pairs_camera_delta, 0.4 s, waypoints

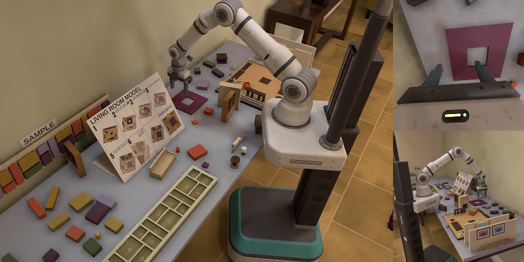R -91 -221 1799, -1 74 68, 82 39 -41, 75. Base. Camera 1102, 1 -73 -68

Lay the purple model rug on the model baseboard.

position x=+0 y=+36 z=+32
